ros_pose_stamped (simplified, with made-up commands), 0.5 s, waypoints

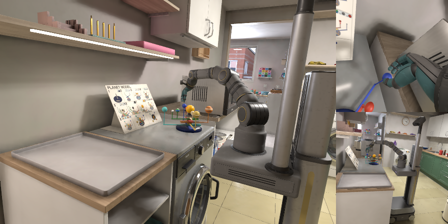R 559 -398 167, 10 8 -99, 61 -79 0, 25, tips 12 21 104, 18 58 105, 4 58 105. Base. Camera -14 936 348, 45 -87 -18, -88 -47 5
pose: {position: {x: 0.5588, y: -0.3983, z: 0.1669}, orientation: {x: -0.945, y: -0.321, z: -0.060, w: 0.021}}
gripper: {position: 0.0246}
thumb: {thumb_x: 0.0125, thumb_y: 0.0207, thumb_z: 0.1042}
index: {index_x: 0.0176, index_y: 0.0579, index_z: 0.1054}
middle: {middle_x: 0.0036, middle_y: 0.0580, middle_z: 0.1053}
base: {forward: 0.0000, left: 0.0000, turn_left: 0.000}

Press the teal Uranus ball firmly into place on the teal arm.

pose: {position: {x: 0.5811, y: -0.2469, z: 0.1784}, orientation: {x: -0.894, y: -0.448, z: -0.017, w: 0.016}}
gripper: {position: 0.0453}
thumb: {thumb_x: 0.0124, thumb_y: 0.0101, thumb_z: 0.1043}
index: {index_x: 0.0176, index_y: 0.0680, index_z: 0.1054}
middle: {middle_x: 0.0036, middle_y: 0.0678, middle_z: 0.1054}
base: {forward: 0.0000, left: -0.0002, turn_left: 0.000}
